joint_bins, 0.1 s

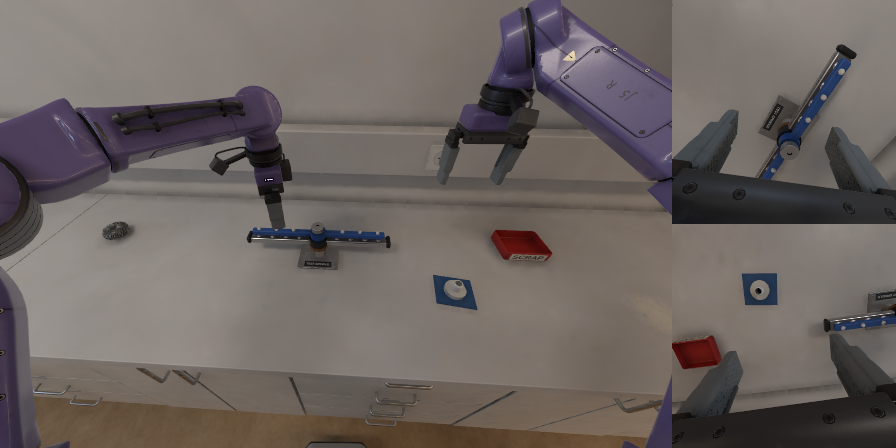R joints 126 39 82 71 53 147 156, 538 -253 333, 0 0 -100, 0 100 0, 94. L joints 136 18 44 74 -10 -99 -10, 568 145 224, -1 1 -100, 96 28 0, 94. Torso joints 750. Base. Camera 134 1 573, 74 1 -67, 1 -100 0

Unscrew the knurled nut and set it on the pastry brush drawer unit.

128 128 128 128 128 128 128 255 118 125 137 120 122 124 94 255 128 128 128 128
